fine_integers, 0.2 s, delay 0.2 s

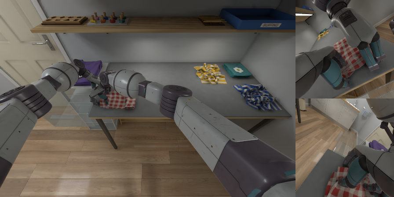R 708 344 821, -1 -4 -100, 8 100 -4, 54, tips 21 20 153, 30 95 154, 6 95 154. L 823 362 821, -1 -3 -100, -2 100 -3, 54, tips 21 -21 153, 30 -95 155, 6 -95 155. Base. Head 0 49. Camera 159 -1 1495, 66 0 -75, 0 -100 0
70824,34431,82133,-1208,-31291,587,5406,2059,2028,15332,2961,9472,15433,605,9476,15409,82283,36244,82132,257,-31278,534,5356,2065,-2127,15308,2990,-9525,15479,560,-9520,15462,0,0,0,-7,8515

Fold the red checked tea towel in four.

70813,34265,81734,-1201,-31294,606,4352,2159,2624,15331,2961,9067,15432,605,9059,15409,82279,36091,81714,249,-31266,636,3511,2165,-2622,15288,2989,-9002,15479,560,-8992,15460,-5,0,1,-30,8515
